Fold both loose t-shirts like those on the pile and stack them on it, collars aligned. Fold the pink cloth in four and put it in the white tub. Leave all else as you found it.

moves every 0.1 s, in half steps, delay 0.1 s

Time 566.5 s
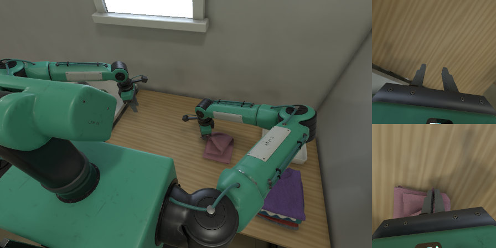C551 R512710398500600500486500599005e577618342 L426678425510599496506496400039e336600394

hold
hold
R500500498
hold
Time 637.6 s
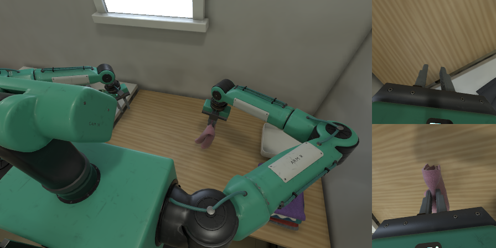C551 R520679394484599506593517468010e592616323 L410681426512599496414509450029e324604386

hold
hold
hold
hold
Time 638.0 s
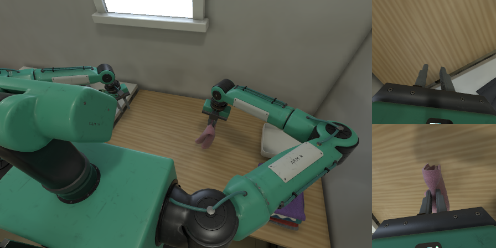C551 R520679395484599505593517468010e592616323 L410681426512599496414509450029e324604386

hold
hold
hold
hold
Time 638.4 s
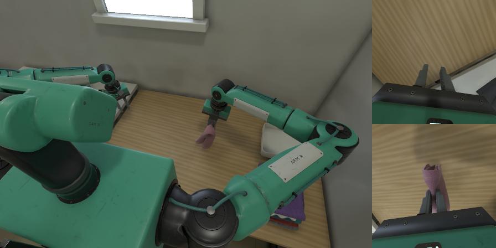C551 R520679395484599505593517468010e592616323 L410681426512599496414509450029e324604386

R507498521
R517498543502498501500
R521498552501496504500
R524500547501496504500
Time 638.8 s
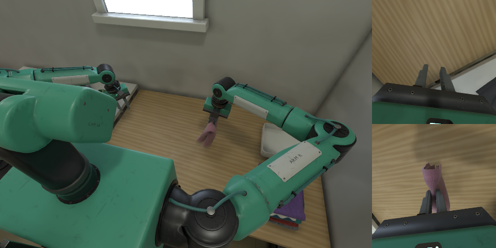C551 R521678399483598506593518468010e591617325 L410681426512599496414509450029e324604386

R524498539502496501500
R526496530502496501500
R524496523502496501500e496496507
R522500515503496503500
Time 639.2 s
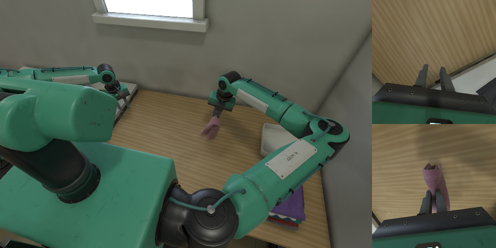C551 R527678408481598506594520471010e589618328 L410681426512599496414509450029e324604386

R525502508
R530506503501500506500
R534512497502500508500
R540520494504500507500
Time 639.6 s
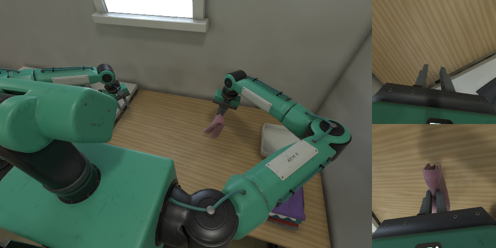C551 R532679411478597506594522473010e590618326 L410681426512599496414509450029e324604386

R543524491504500507500
R545526491502500508500
R545526489502500508500
R545524489501500506500
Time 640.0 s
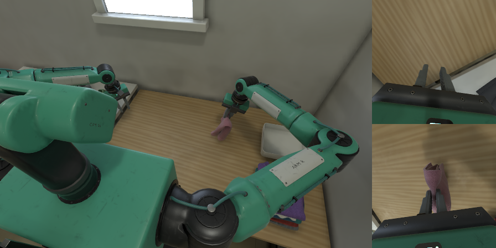C551 R542685409473596508592528473010e593621320 L410681426512599496414509450029e324604386

R544522487501500506500e509510479
R542520487e509504479
R542520485501500504500
R542520485501500504500
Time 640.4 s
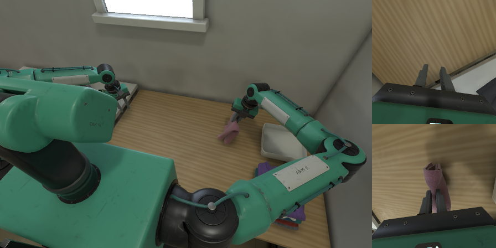C551 R551690407470595509591532473010e596623314 L410681426512599496414509450029e324604386

R542520487501500504500
R544520487503500503500
R544520485503500503500
R546518484501500504500
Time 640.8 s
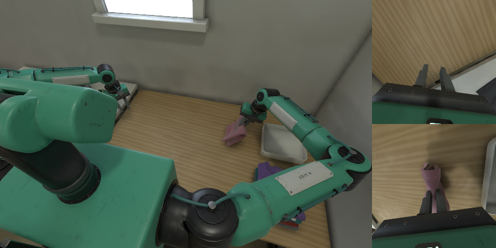C551 R561695404467594510590534474010e598626309 L410681426512599496414509450029e324604386

R546518486501500504500
R542518487501500504500
R525510492
hold
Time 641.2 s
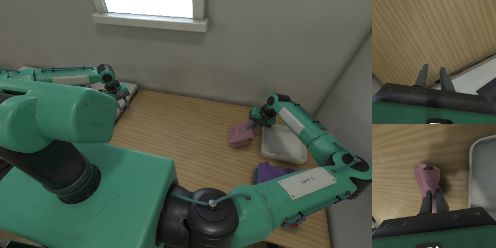C551 R570699402464593511589537474010e599628305 L410681426512599496414509450029e324604386

R500498498
hold
hold
hold
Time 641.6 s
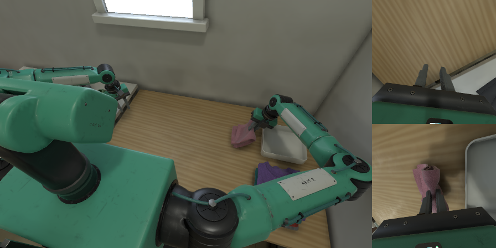C551 R572700401464593511589537474010e599628305 L410681426512599496414509450029e324604386

R507482496500500502500e501488504
R515468494
R521462493
R523468492
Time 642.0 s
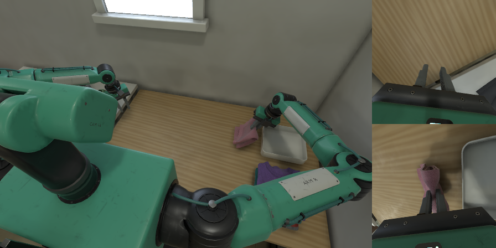C551 R574696401464593511589538474010e600626304 L410681426512599496414509450029e324604386

R525472492500502500500
R525476492
R525480494
R527486493
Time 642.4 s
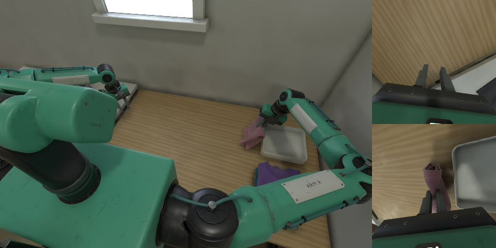C551 R580691399464593511589537473010e601624301 L410681426512599496414509450029e324604386

R529494491500502500500
R531498490500502498500
R534500489
R534498489500502498500
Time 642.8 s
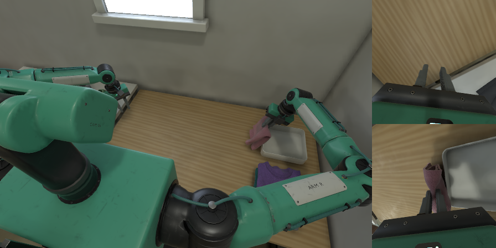C551 R586690397465593511589537472010e601623300 L410681426512599496414509450029e324604386

R536498487499502496500
R536500489
R536500489499502496500
R536502489499502496500
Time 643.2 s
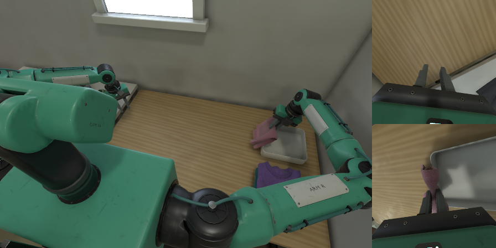C551 R594690395467594511589535471010e602623298 L410681426512599496414509450029e324604386

R536504489499502496500
R536508487499500494500e500496506
R538512486498500492500
R538516488499502494500
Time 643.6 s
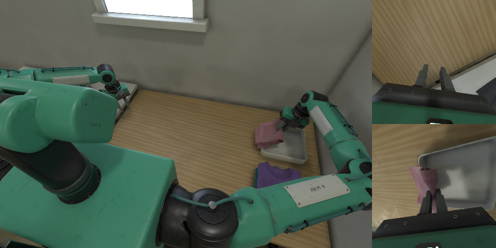C551 R602692393471595510590531471010e602623297 L410680426512599496414509450029e324604386

R536522489499502494500
R534522489498502492500
R530522488498502492500
R526520489499502494500
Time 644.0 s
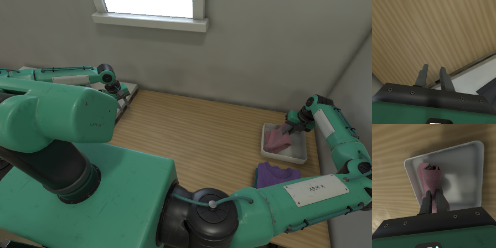C551 R611697391475596509591526469010e602623297 L410681426512599496414508450029e324604386

R523520492499500496500
R519518495499500496500
R517518494499500494500
R516518492
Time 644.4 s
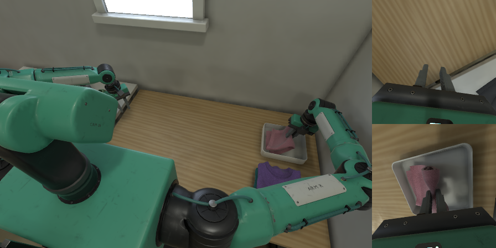C551 R616702389478597508592523468010e601625298 L410681426512599496414508450029e324604386

R515518492499500496500
R513518495499500496500
R514520497499500494500
R511518495
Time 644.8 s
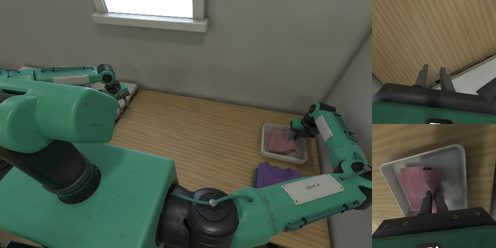C551 R619706388480598507593521468010e601627299 L410680426512599496414508450029e324604386

R509518496499502496500
R507518496499502496500
R501510498
hold
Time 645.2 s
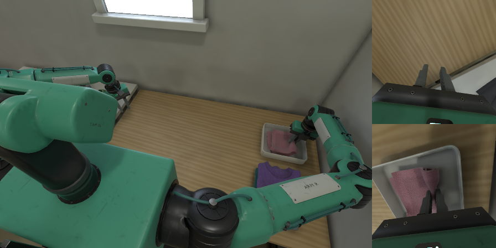C551 R621711387483598506593518468010e600628300 L410680426512599496414508450029e324604386

hold
hold
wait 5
R498504499500500498500e498498515
R498510499499500496500
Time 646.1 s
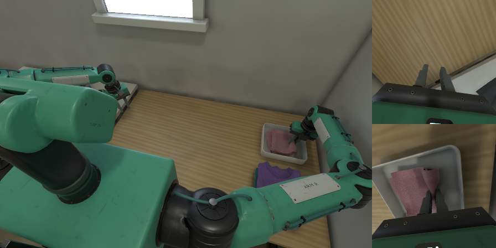C551 R621711387483598506593518468010e600629300 L410681426512599496414508450029e324604386

R498510500499500496500
R498508499497498497510
R498504499500498498503
R499502496500500498503
